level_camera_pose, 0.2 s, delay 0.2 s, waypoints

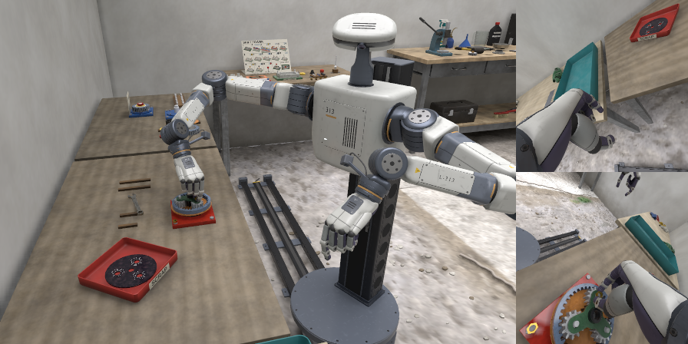R -206 626 1112, 0 100 1, 53 1 -85, 2, tips 15 35 124, 16 58 125, 6 45 63, -10 43 56, -22 42 51. L 179 542 714, 0 100 0, 84 0 54, 32, tips 15 -14 124, 15 -79 126, 6 -43 74, -9 -40 66, -21 -39 60. Base. Camera 705, 0 44 90, 100 1 0
R448656528500600501553501415002t500500500i500500500m500500500r500500500l500500500 L545636429500600500584500554032t500500500i500500500m500500500r500500500l500500500 B500500500

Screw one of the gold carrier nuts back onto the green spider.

R448656528500600500510500401000t502510497i501492497l501499501 L545636429500600501584500554032t500501500
